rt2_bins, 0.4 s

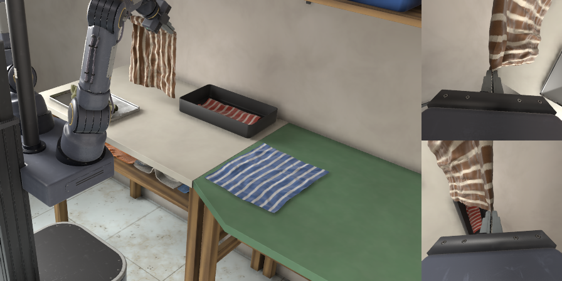R 524 -100 349, 76 1 -65, 65 0 76, 2. L 525 131 350, 75 0 -66, -66 -1 -75, 2. Base. Camera -830 -1371 919, 69 53 -49, 64 -77 7

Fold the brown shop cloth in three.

0 128 127 128 128 128 128 255 128 127 128 128 128 128 255 128 39 128
